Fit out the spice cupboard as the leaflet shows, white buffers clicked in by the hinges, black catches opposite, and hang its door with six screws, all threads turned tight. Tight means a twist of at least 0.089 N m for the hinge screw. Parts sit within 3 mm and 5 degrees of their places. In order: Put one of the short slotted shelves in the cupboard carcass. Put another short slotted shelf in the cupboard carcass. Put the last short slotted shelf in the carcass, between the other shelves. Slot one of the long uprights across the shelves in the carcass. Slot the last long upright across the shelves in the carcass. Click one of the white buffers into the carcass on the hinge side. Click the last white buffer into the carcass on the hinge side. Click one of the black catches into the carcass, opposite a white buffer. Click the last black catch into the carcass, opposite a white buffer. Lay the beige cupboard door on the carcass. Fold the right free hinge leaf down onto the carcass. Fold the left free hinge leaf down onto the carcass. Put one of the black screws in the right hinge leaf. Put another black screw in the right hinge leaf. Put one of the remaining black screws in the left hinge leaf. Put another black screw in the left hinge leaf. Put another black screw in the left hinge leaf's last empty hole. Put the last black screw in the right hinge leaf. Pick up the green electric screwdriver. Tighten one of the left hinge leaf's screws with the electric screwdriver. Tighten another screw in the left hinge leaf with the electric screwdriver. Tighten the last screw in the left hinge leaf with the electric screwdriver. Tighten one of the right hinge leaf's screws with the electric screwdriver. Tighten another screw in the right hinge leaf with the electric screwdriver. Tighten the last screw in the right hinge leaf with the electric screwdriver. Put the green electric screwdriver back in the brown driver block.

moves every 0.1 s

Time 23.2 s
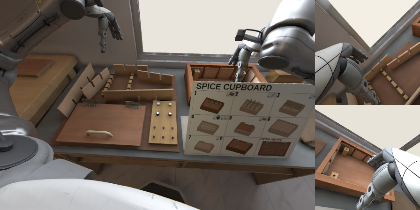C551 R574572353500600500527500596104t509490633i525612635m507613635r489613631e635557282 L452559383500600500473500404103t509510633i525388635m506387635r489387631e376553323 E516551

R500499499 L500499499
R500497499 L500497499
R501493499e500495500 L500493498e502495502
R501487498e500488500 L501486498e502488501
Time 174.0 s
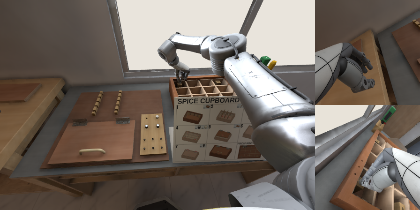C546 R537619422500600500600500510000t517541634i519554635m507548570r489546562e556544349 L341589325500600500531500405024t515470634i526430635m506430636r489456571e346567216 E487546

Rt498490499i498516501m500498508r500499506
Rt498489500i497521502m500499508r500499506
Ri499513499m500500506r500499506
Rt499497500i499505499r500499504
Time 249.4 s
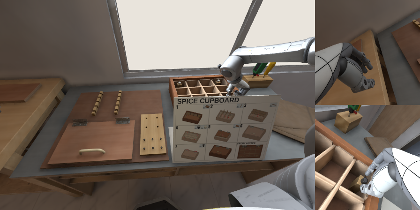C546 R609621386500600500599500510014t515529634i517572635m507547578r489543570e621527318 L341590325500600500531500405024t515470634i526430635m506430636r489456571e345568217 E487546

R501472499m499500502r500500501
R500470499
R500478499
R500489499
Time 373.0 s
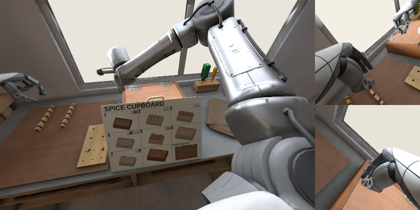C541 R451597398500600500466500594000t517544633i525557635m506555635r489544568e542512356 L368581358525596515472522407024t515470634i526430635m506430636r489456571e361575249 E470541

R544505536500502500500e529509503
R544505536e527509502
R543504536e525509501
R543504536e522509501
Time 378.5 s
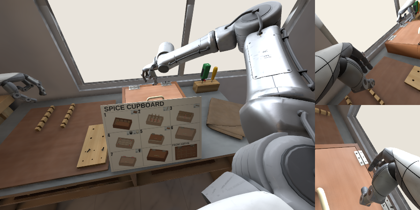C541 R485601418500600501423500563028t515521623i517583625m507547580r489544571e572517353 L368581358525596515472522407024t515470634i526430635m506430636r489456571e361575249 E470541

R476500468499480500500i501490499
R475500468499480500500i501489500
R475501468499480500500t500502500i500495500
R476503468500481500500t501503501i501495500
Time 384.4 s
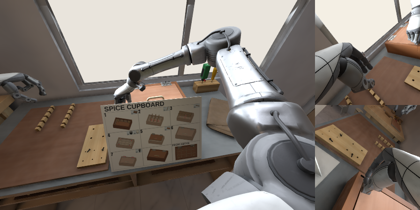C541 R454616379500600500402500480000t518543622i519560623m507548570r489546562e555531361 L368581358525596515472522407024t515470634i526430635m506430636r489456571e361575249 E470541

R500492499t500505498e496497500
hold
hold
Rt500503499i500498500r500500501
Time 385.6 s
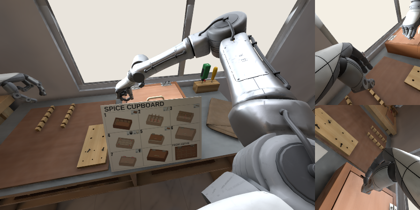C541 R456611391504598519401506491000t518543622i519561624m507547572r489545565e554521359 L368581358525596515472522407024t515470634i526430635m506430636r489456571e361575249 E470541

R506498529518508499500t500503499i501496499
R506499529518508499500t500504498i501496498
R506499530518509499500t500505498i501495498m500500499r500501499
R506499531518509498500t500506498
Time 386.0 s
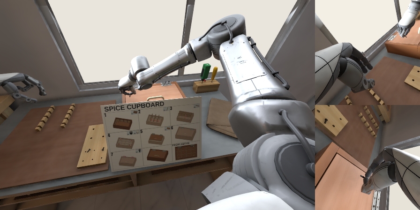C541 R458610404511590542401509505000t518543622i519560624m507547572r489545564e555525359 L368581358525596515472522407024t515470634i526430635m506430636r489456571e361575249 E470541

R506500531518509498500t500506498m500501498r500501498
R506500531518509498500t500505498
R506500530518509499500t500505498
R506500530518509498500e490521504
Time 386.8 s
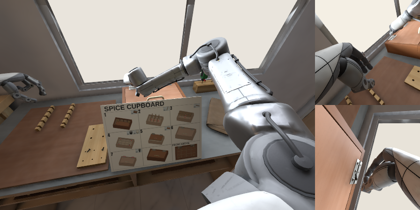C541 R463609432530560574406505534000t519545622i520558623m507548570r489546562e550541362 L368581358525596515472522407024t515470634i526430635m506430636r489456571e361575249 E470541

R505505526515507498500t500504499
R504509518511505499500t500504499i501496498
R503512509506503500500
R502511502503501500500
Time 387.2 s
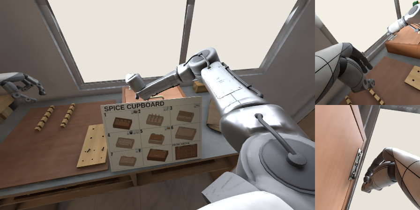C541 R465612440537548580409500542000t519546622i520558623m507548570r489546562e546549363 L368581358525596515472522407024t515470634i526430635m506430636r489456571e361575249 E470541

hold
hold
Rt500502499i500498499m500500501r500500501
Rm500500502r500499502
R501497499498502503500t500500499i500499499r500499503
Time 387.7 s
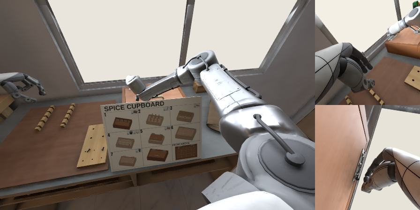C541 R465613440537547580409500542000t519546622i519559623m507548570r489545563e545551363 L368581358525596515472522407024t515470634i526430635m506430636r489456571e361575249 E470541

R501495498494506507500t499494500i500504500m499501504r500499505
R501493497491509510500t498489500i499508500m499499507r500499506
R501492497489510511500t498489501i498509501m500500505r500499506
R502493498489510512500i499506501r500499504
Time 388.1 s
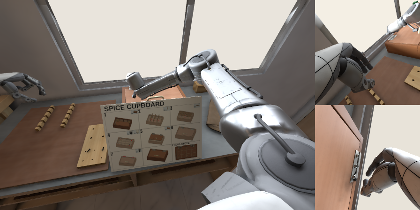C541 R465612439539560570415494552004t517536622i519566623m507547577r489544569e546549363 L368581358525596515472522407024t515470634i526430635m506430636r489456571e361575249 E470541

R502493498489510512500m500500502
R503493498489510512500m500499503
R503493498490510511500e498495500
R503495498490510511500e498495500
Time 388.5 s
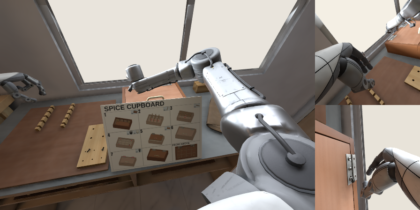C541 R466610438536576554424490565008t517533623i518568624m507547579r489543571e547547363 L368581358525596515472522407024t515470634i526430635m506430636r489456571e361575249 E470541

R502496497489510512500t500501500
R502497498489510512500
R503499498489510512500
R503499498490510511500
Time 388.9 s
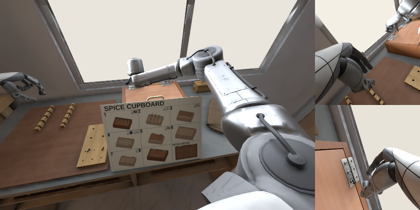C541 R466610437528589536436489576007t517534623i518568624m507547580r489543571e548546363 L368580358525596515472522407024t515470634i526430635m506430636r489456571e361575249 E470541

R503499498490510511500
R504500498489510512500
R504500498489510512500
R504500498489510512500
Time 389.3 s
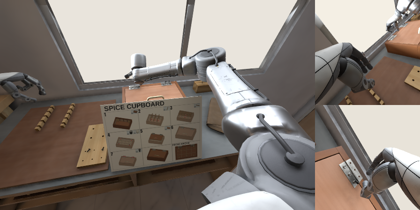C541 R467611436517597518450492586007t517534623i518568624m507547580r489543571e550547363 L368580358525596515472522407024t515470634i526430635m506430636r489456571e361575249 E470541

R503500498490510512500
R503500498490510511500e500501500
R503501498491509509500
R503500498494506507500
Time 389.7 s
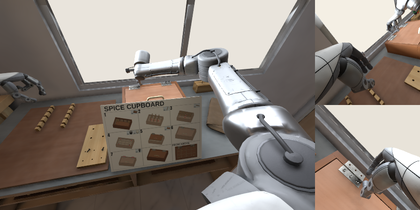C541 R467611435503600503463498593007t517534623i518568624m507547580r489543571e552548362 L368581358525596515472522407024t515470634i526430635m506430636r489456571e361575249 E470541

hold
R501498499
hold
hold
hold
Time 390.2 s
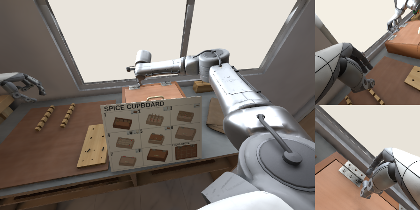C541 R468612434500600501465499594007t517534623i518568624m507547580r489543571e553548362 L368581358525596515472522407024t515470634i526430635m506430636r489456571e361575249 E470541

R501505497503505501500
R502511494506510502500
R502514493507511502500
R501511495506508501500
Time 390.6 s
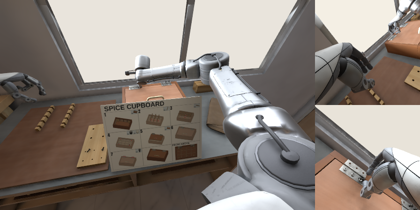C541 R468615433498600507475493597007t517534623i518568624m507547580r489543571e554552362 L368581358525596515472522407024t515470634i526430635m506430636r489456571e361575249 E470541

R500508497503504501500
R500507498
hold
R501501499
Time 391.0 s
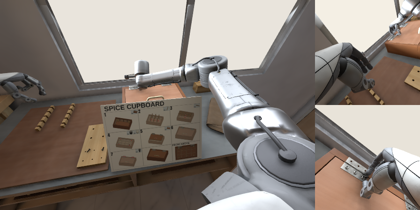C541 R468618433498599510479490597008t517534623i518569624m507547580r489543571e554554362 L368581358525596515472522407024t515470634i526430635m506430636r489456571e361575249 E470541

Ri500499499
Ri500498499
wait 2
R500498499i500498499
R500497499i500497499
R501496498t500500499
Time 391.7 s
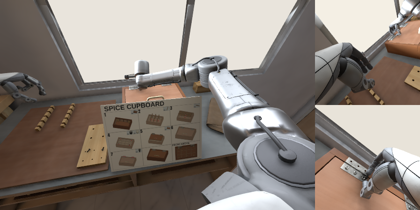C541 R468618433498600510479490597008t517534623i518568623m507547580r489543571e554554362 L368581358525596515472522407024t515470634i526430635m506430636r489456571e361575249 E470541

R501497497
Ri500498500
R501499498i500501500
Ri500502501
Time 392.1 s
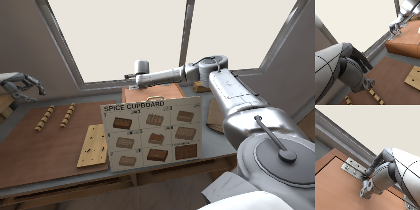C541 R468618433498600510479490597007t517534622i518566623m507547580r489543571e554554362 L368581358525596515472522407024t515470634i526430635m506430636r489456571e361575249 E470541

hold
hold
Rt500502500i500498500
Rt501504500i500496500
R500500500i500496500
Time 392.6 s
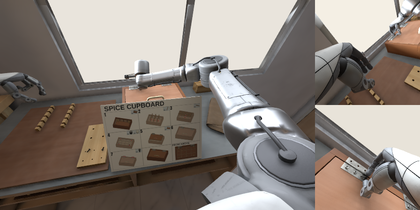C541 R468618433498600510479490597003t517536622i519565624m507547580r489543571e554554362 L368581358525596515472522407024t515470634i526430635m506430636r489456571e361575249 E470541

Rt500504500i500496500
Rt500504500i500496500
Ri500496500
Rt501504500i501496500
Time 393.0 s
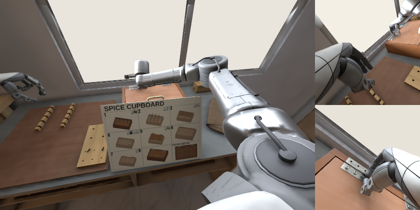C541 R468618433498600510479490597000t518540622i519561624m507547580r489543571e554554362 L368581358525596515472522407024t515470634i526430635m506430636r489456571e361575249 E470541

Rt501504501i501496500
Rt500501500i500498499
R501499499t500503498i500496497m500500498r500501498
Rt500503498m500500496r500500497
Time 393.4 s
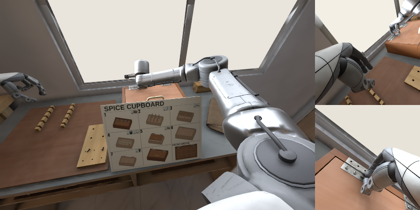C541 R468618433498600510479490597000t518541622i519559623m507547579r489544570e554554362 L368581358525596515472522407024t515470634i526430635m506430636r489456571e361575249 E470541

R501500500t501505498i501495498r500500497
Rm500500497r500500497
R500500500m500500497r500500497
R500501500m500500497r500500497
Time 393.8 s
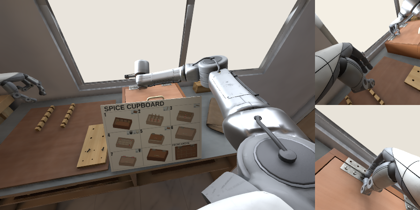C541 R468618433498600510479490597000t518541622i519559623m507547574r489544566e554554362 L368581358525596515472522407024t515470634i526430635m506430636r489456571e361575249 E470541

Rm500500497r500501497
Rm500500497r500501497
hold
Rm500501498r500501498
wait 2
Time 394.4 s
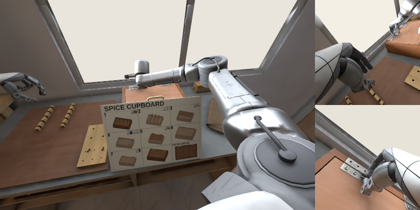C541 R468618433498600510479490597000t518541622i519559623m507548570r489545562e554554362 L368581358525596515472522407024t515470634i526430635m506430636r489456571e361575249 E470541

R500500499i500497499
R500499499t500504499m500500501r500500501
R500498499i500498500m500500502r500500502
R501497499t500503499m500499503r500499503
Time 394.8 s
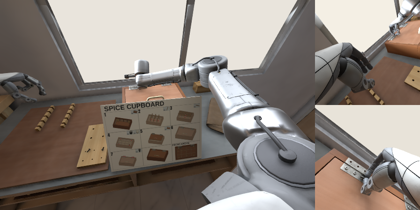C541 R468618433498600510479490597000t518541622i519559624m507548571r489545563e554554362 L368581358525596515472522407024t515470634i526430635m506430636r489456571e361575249 E470541

R501496499r500499503
R501494499i500498499m499500503
Rr500500502
Rt500501500m500500502
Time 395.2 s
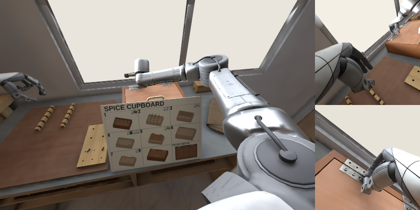C541 R468616433498600510479490597000t518543621i519558624m507547574r489544566e554553362 L368581358525596515472522407024t515470634i526430635m506430636r489456571e361575249 E470541

Rm500500502
Rr500499501
hold
Rm500500501
Rr500500501
R500499498501502500500t500498500i500501500m500500502
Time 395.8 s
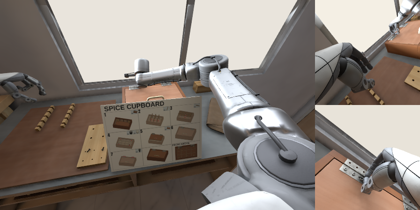C541 R468616433498600510479490597000t518543622i519558624m507547576r489544568e554553362 L368581358525596515472522407024t515470634i526430635m506430636r489456571e361575249 E470541

R500499498502503500500t499495500i499505500m500500502r500500503
R500499497502503500500t499493500i499507500m500500502r500500503
R500500498502503500500i499506500m500500502
R500502498m500500502
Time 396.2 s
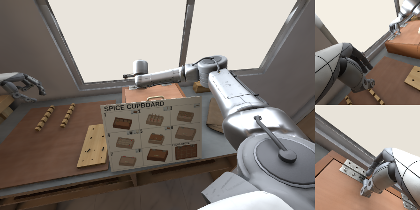C541 R468617433498599513483487598003t517537622i518565624m507547579r489544571e554554362 L368581358525596515472522407024t515470634i526430635m506430636r489456571e361575249 E470541

R500503498501501500500e495501500
R500502499
R500501499
R501501499
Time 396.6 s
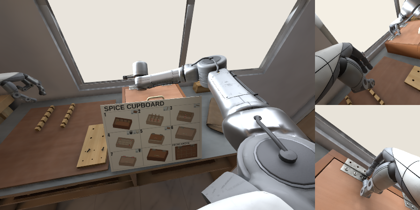C541 R468618433498599513484487598004t517536622i518566624m507547580r489544571e553554362 L368580358525596515472522407024t515470634i526430635m506430636r489456571e361575249 E470541

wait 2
R500499499
R500498499
R499498499
R499499499
hold
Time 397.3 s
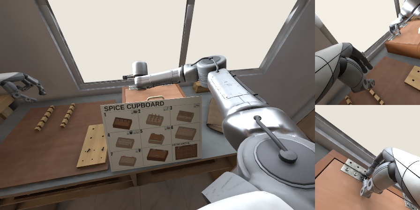C541 R467618433498599513484487598004t517536622i518566624m507547580r489544571e553554362 L368580358525596515472522407024t515470634i526430635m506430636r489456571e361575249 E470541

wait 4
R500500498t500502500i500497500
Rt501504500i501495500
hold
Rt501504500i501495500
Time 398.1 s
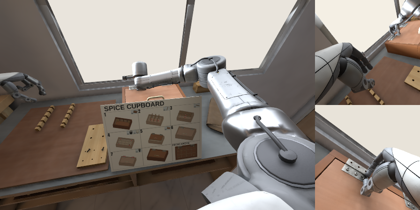C541 R467618433498599513484487598000t518539622i519562624m507547580r489544571e553554362 L368580358525596515472522407024t515470634i526430635m506430636r489456571e361575249 E470541

Rt500504500i500495500
Ri500495500
Rt500501500i500498499
Rt500504498i501496497m500500497r500500497
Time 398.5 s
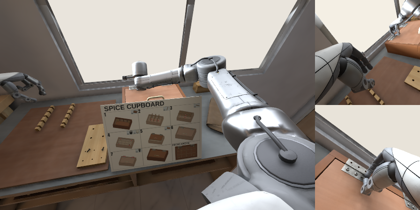C541 R467618433498599513484487598000t518541622i519559625m507547580r489544571e553554362 L368580358525596515472522407024t515470634i526430635m506430636r489456571e361575249 E470541

Rt500504498
R501500498t501506498i501495498m500500496r500500497
R501500498m500500497r500500497
Rm500500497r500500497
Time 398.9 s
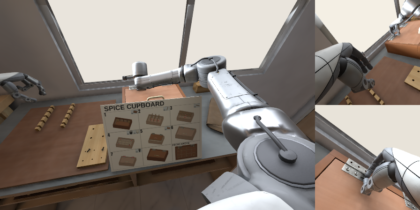C541 R467618432498599513484487598000t518541622i519559624m507547575r489544567e553554362 L368580358525596515472522407024t515470634i526430635m506430636r489456571e361575249 E470541

Rt500505498m500500497r500500497
R500501499t500505498m500500497r500501497
hold
Rt500505498m500501497r500501498
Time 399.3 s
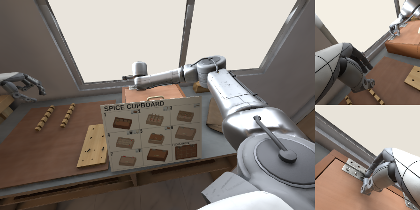C541 R467618432498599513484487598000t518541622i519559624m507547571r489545563e553554362 L368580358525596515472522407024t515470634i526430635m506430636r489456571e361575249 E470541

hold
R501500499
R501499499
R501498499
hold
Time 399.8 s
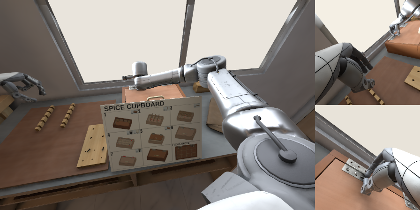C541 R467618432498599513484487598000t518541622i519559624m507548570r489545562e553554362 L368581358525596515472522407024t515470634i526430635m506430636r489456571e361575249 E470541

R501497499
R500496499
R500495499
hold
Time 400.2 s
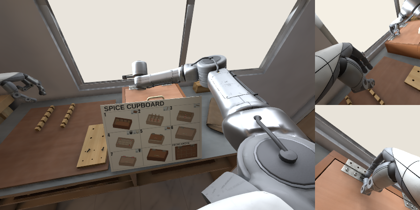C541 R467617432498599513484487598000t518541622i519559624m507548570r489545562e553554362 L368580358525596515472522407024t515470634i526430635m506430636r489456571e361575249 E470541

hold
hold
Re494496501
Re493488501
